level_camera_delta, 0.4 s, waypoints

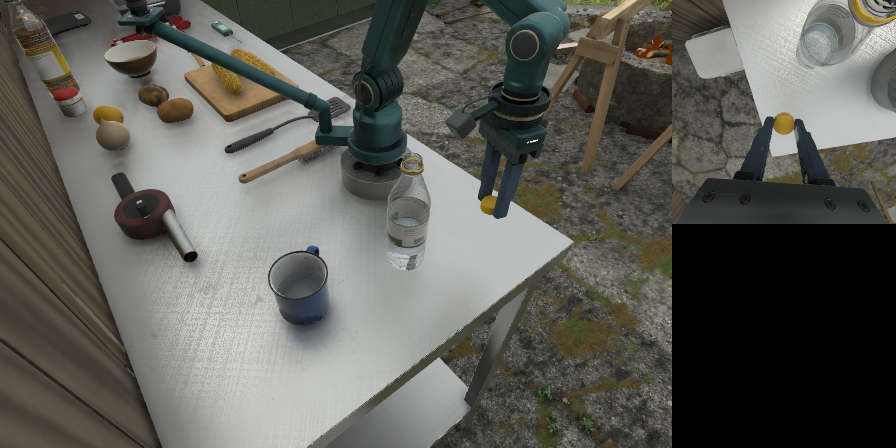R 203 434 447, 0 100 -4, -29 4 96, 30. Camera 565, -5 72 69, 100 7 0

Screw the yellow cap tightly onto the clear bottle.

R460426503496434500470
